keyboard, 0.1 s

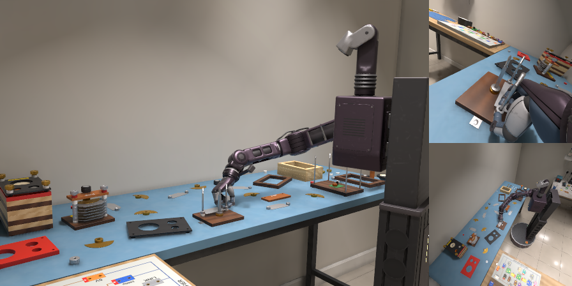R 46 436 1331, 14 94 -30, -81 -6 -58, 6, tips 15 25 91, 15 50 92, 5 37 59, -8 34 52, -17 32 48. Base. Camera 455, 0 15 99, 100 -1 0

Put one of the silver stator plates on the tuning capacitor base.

> r1 z7 thumb 0 -3 0 index -1 4 0
